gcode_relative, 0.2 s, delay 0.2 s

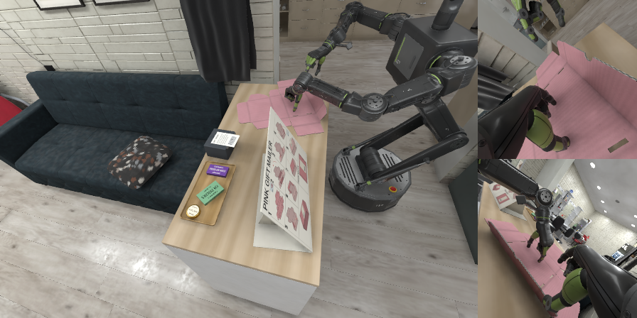R 482 -130 108, 37 25 -90, 75 50 44, 48, tips 16 4 123, 15 91 125, 6 44 74, -10 40 66, -22 39 60. L 593 13 16, 15 1 -99, -5 100 0, 47, tips 11 -5 124, 12 -90 125, 6 -44 73, -9 -41 65, -21 -40 59. Base. Camera 768 1011 761, 12 -65 -75, -99 -2 -13

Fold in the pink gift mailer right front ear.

T1 G91 G1 X5.5 Y-8.5 Z-0.1 A0.5 B-0.6 C4.0 S49.1
T2 G91 G1 X0.0 Y0.0 Z0.0 A0.0 B0.0 C0.0 S47.7
